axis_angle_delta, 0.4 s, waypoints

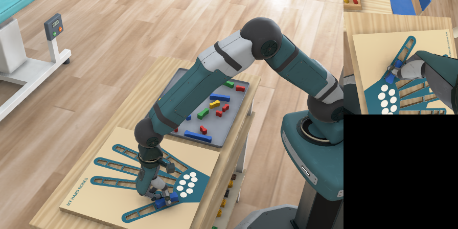R 543 27 34, -60 -3 -80, 80 3 -60, 0, tips 48 47 118, 20 45 120, 5 41 64. Base. Camera 727 819 1001, -19 -75 -64, -97 25 0

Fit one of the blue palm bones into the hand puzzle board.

position: 0.0 0.0 -0.9; thumb: -0.1 0.1 0.0; index: 0.0 -0.1 0.0; middle: 0.0 -0.1 0.0
base: 0.0 0.0 0.0
